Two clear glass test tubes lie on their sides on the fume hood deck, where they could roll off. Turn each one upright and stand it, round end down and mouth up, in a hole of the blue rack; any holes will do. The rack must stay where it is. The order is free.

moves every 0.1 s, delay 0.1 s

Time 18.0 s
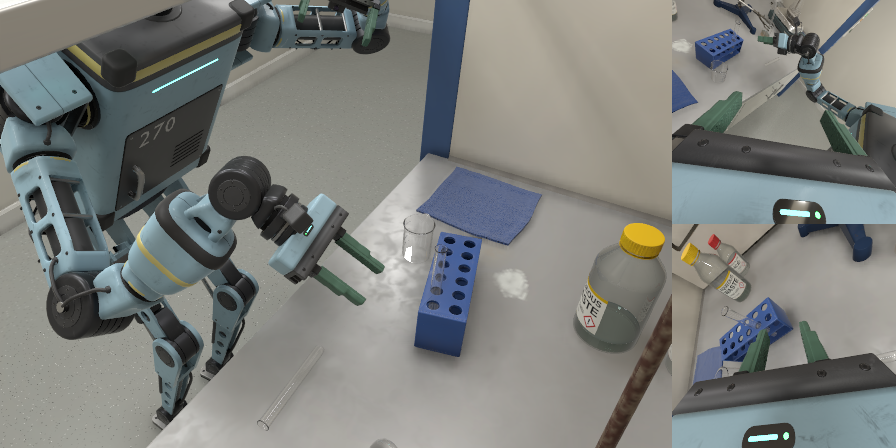C538 R511636392577558475447536423043e409654402 L500587503483543411407464501110e520622601

R486507485513512508500
R486506485513511508500
R487506486513511507503e499487491
R487506486513512507500e494482484
R486507485513512507500e494482485
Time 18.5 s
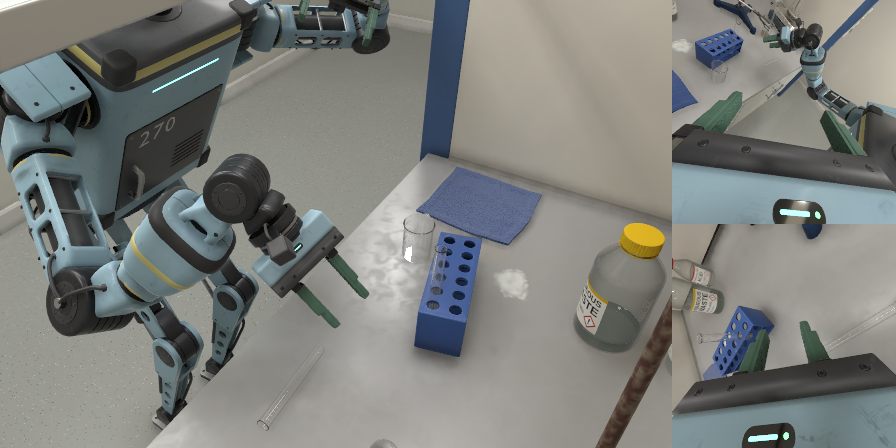C538 R504640384563574476427544447046e411650400 L500587503483543411407464501110e520622601

R487507485514512507500e495483488
R487505485514512507500e497484490
R487506486513511508500e499487493
R487506487513511507500e500488494
R487505487513512507500e497485492
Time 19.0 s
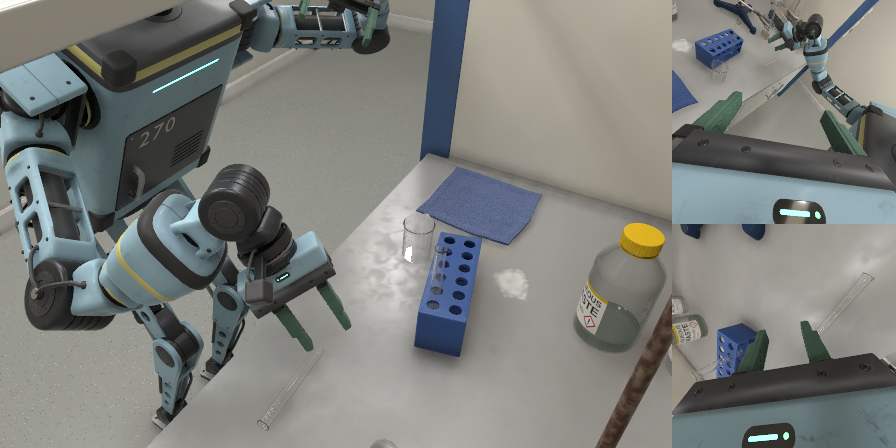C538 R497643376547587484413543477046e409641393 L500587503483543411407464501110e520622601

R487506488513512507500e497485492
R487505488513511507500e497484492
R488506490513511507500e496483492
R488506490513512507500e496483492
R488506491513512507500e498485494
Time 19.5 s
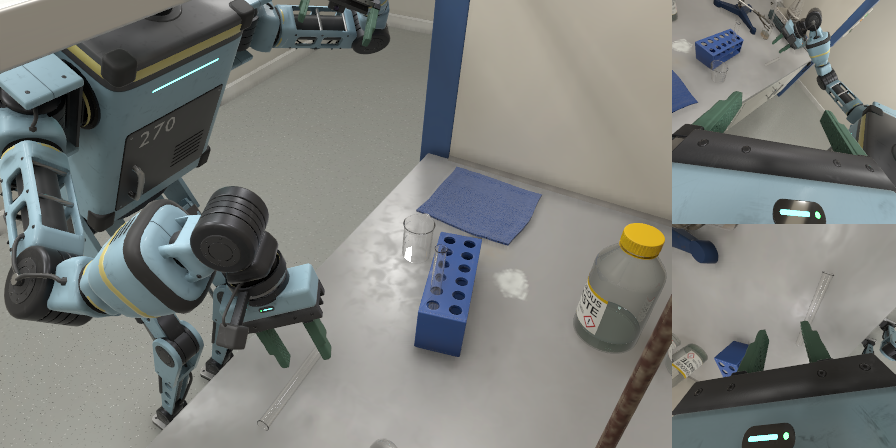C538 R490647370533594498406533507046e407633389 L500587503483543411407464501110e520622601

R488506492513512508500e499485495
R489507494513511507500e499485495
R490508495513511507500e501490498
R491509496513512507500e503492499
R493512498513512507500e504493500
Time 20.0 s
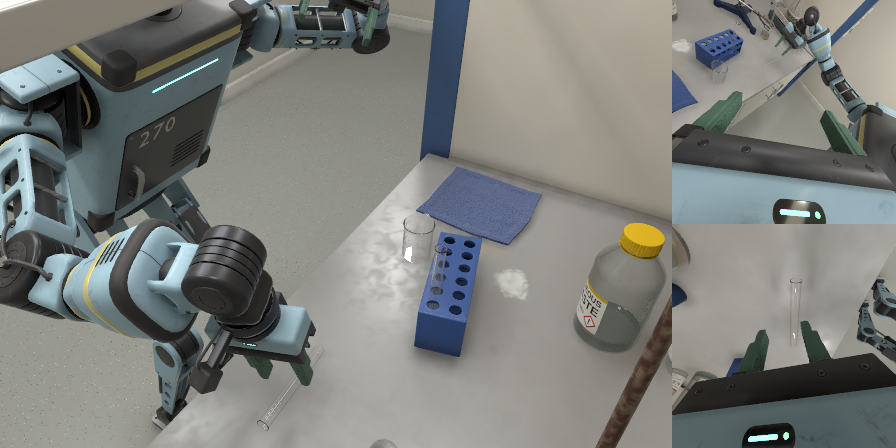C538 R484651366521596517407515534046e406625387 L500587503483543411407464501110e520622601

R494514498512510506500e504496501
R496515499509508505500e505501502
R498513500505505503500
R499506501502502501500
hold
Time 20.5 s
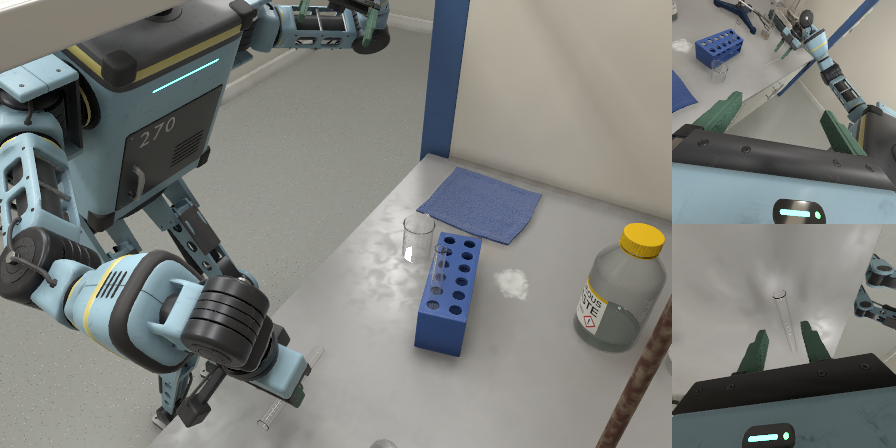C538 R481658365517594530413500549046e408624387 L500587503483543411407464501110e520622601

R500500500
hold
R500502500
R499505499
R499508499500501500496
R499510500
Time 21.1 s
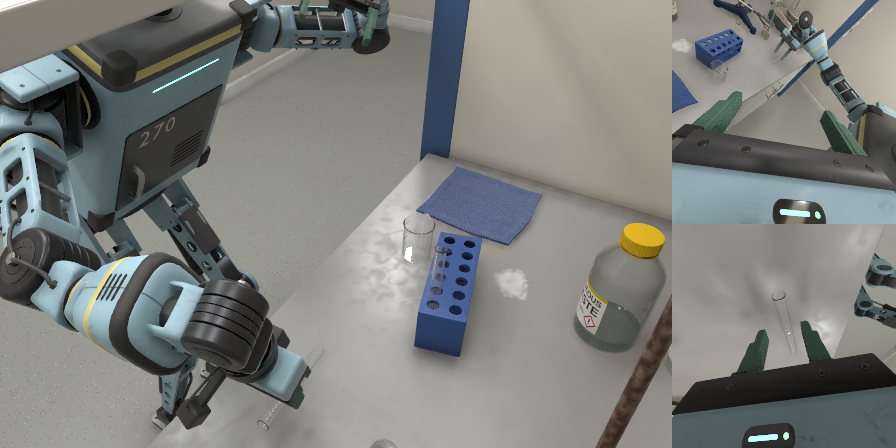C538 R481659365517594530413500549046e408625387 L500587503483543411407464501110e520622601

R499511500500500500493
R499511500
R500510500
R500509500
R500507500
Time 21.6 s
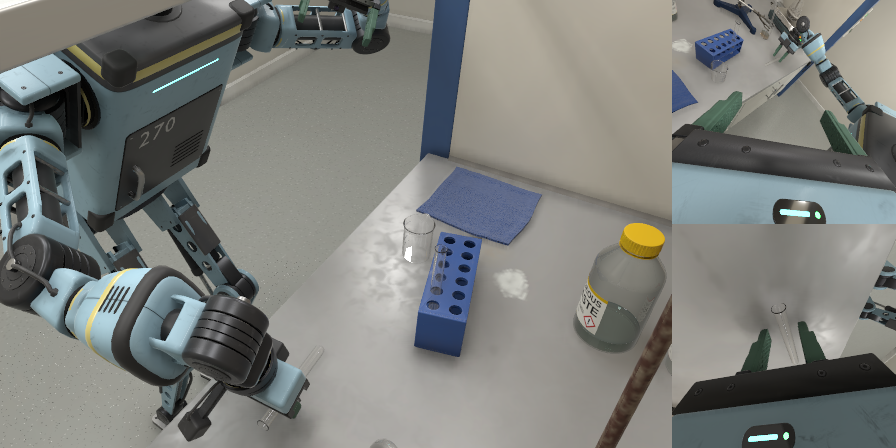C538 R481664365517594530413500550039e407628388 L500587503483543411407464501110e520622601

R500504500
R500502500
hold
R500501500500500500461
hold
